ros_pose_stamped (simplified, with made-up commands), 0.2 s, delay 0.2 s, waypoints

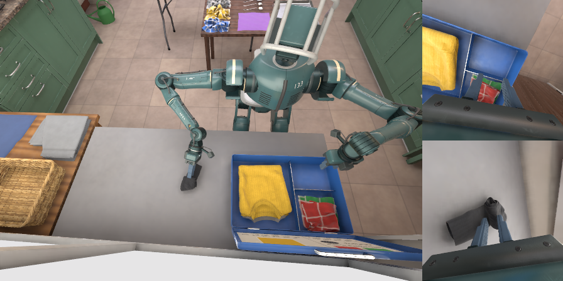R 453 -405 824, 74 -19 -65, 63 -14 76, 20. L 432 186 965, 0 -1 -100, -10 100 -1, 41. Base. Camera 723 -242 1725, -46 -7 -89, -7 100 -5
right_pose: {position: {x: 0.4527, y: -0.4048, z: 0.8243}, orientation: {x: 0.712, y: 0.563, z: 0.256, w: 0.334}}
right_gripper: {position: 0.0204}
left_pose: {position: {x: 0.4316, y: 0.1859, z: 0.9654}, orientation: {x: 0.048, y: -0.999, z: 0.007, w: 0.001}}
left_gripper: {position: 0.0412}
base: {forward: 0.0000, left: 0.0000, turn_left: 0.000}

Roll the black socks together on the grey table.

right_pose: {position: {x: 0.4492, y: -0.4048, z: 0.8512}, orientation: {x: 0.740, y: 0.578, z: 0.208, w: 0.275}}
right_gripper: {position: 0.0449}
left_pose: {position: {x: 0.4315, y: 0.1858, z: 0.9654}, orientation: {x: 0.055, y: -0.998, z: 0.007, w: 0.001}}
base: {forward: 0.0000, left: 0.0001, turn_left: 0.000}
